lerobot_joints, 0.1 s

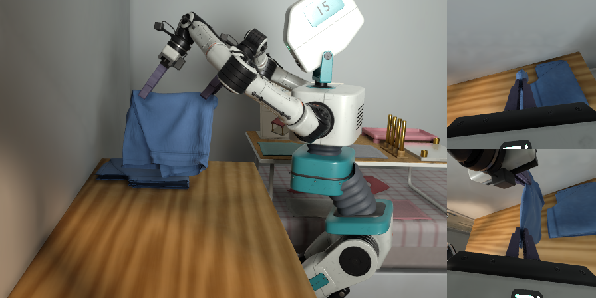R joints 114 -12 -67 83 -102 74 96, 372 284 1082, 39 63 -67, 26 -77 -58, 10. L joints 134 48 -101 89 87 -99 53, 549 349 1081, 50 26 -83, 33 -94 -10, 8. Torso joints 198. Base. Camera -254 1825 1288, 33 -92 -22, -94 -35 4
{"right_j1.pos": 113.5, "right_j2.pos": -12.4, "right_j3.pos": -66.6, "right_j4.pos": 83.2, "right_j5.pos": -101.9, "right_j6.pos": 74.3, "right_j7.pos": 96.1, "right_grip.pos": 8, "left_j1.pos": 133.7, "left_j2.pos": 48.5, "left_j3.pos": -100.5, "left_j4.pos": 89.4, "left_j5.pos": 86.7, "left_j6.pos": -98.8, "left_j7.pos": 52.7, "left_grip.pos": 6, "t1.pos": 197.5, "forward.pos": 0.0, "left.pos": 0.0, "turn_left.pos": 0.0}

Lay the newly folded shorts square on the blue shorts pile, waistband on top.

{"right_j1.pos": 113.4, "right_j2.pos": -12.3, "right_j3.pos": -66.6, "right_j4.pos": 83.2, "right_j5.pos": -101.9, "right_j6.pos": 74.2, "right_j7.pos": 95.9, "right_grip.pos": 4, "left_j1.pos": 133.6, "left_j2.pos": 48.4, "left_j3.pos": -100.5, "left_j4.pos": 89.2, "left_j5.pos": 86.5, "left_j6.pos": -98.6, "left_j7.pos": 52.5, "left_grip.pos": 4, "t1.pos": 197.6, "forward.pos": 0.1, "left.pos": 0.0, "turn_left.pos": 0.0}
